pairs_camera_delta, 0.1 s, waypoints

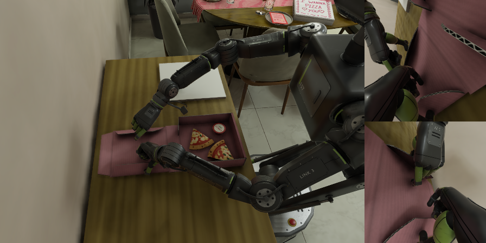R -170 52 1058, -45 60 67, -40 54 -75, 35, tips 10 13 110, 15 82 113, 6 44 74, -10 40 66, -22 40 59. L -146 163 984, -56 65 51, 20 71 -68, 37, tips 14 -10 112, 15 -82 113, 6 -43 75, -10 -40 66, -21 -39 60. Base. Camera 1683, 1 -62 -78

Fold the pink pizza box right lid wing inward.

R: position x=+0 y=+8 z=+1 rotation rx=-1.1 ry=+0.3 rz=+0.1 grip=-2 thumb thumb_x=+9 thumb_y=+2 thumb_z=+1 index index_x=+0 index_y=+1 index_z=+0 middle middle_x=+0 middle_y=+0 middle_z=+1 ring ring_x=+0 ring_y=+0 ring_z=+0 little little_x=+1 little_y=+0 little_z=+0 | L: position x=+0 y=+0 z=+6 rotation rx=+0.1 ry=+0.3 rz=-0.5 grip=-1 thumb thumb_x=+3 thumb_y=-4 thumb_z=-1 index index_x=+0 index_y=-3 index_z=+1 middle middle_x=+0 middle_y=-1 middle_z=+0 ring ring_x=+0 ring_y=+0 ring_z=+0 little little_x=+0 little_y=+0 little_z=+0 | base forward=+0 left=+0 turn_left=+0.0
